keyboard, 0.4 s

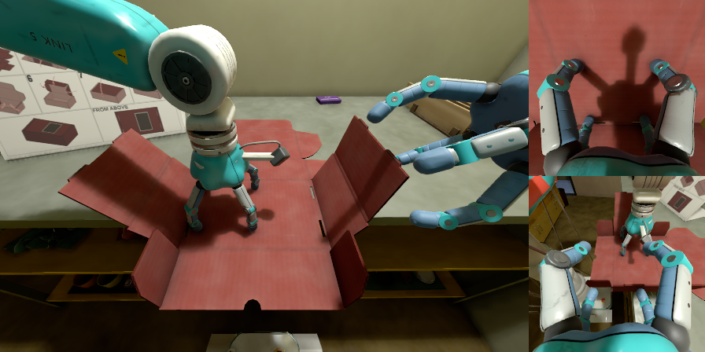R 134 108 133, -88 47 0, 33 62 71, 93, tips 0 -53 123, 53 0 123, 0 53 123, -53 0 123. L -65 256 202, 0 100 0, 71 0 -71, 112, tips 0 63 123, 63 0 123, 0 -63 123, -63 0 123. Base. Head 0 43. Camera 270, 0 68 73, 100 0 0

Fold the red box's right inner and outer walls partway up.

R> a75 f3 w3 j4 x1 middle 0 0 1 L> x1 ring 1 0 1
